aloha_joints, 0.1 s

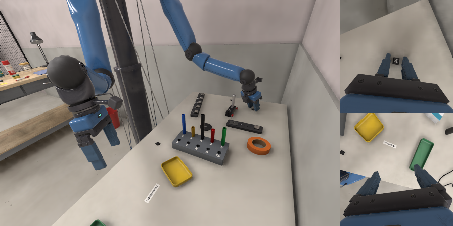R joints 28 10 106 8 -104 106, 489 -401 190, 25 2 -97, 73 -66 17, 94. L joints 9 21 56 -26 -67 -109, 573 385 17, 14 42 -89, 95 -31 0, 33. Torso joints 803. Base. Camera 853 -452 486, -67 53 -52, 66 75 -9
[0.160, 0.372, 0.977, -0.447, -1.164, -1.903, 0.35, 0.490, 0.181, 1.855, 0.137, -1.823, 1.843, 1.00, 0.803, 0.000, 0.000, 0.000]

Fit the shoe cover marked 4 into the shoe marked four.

[0.160, 0.376, 0.966, -0.448, -1.158, -1.900, 0.00, 0.489, 0.182, 1.853, 0.136, -1.823, 1.844, 1.00, 0.803, 0.000, 0.000, 0.000]
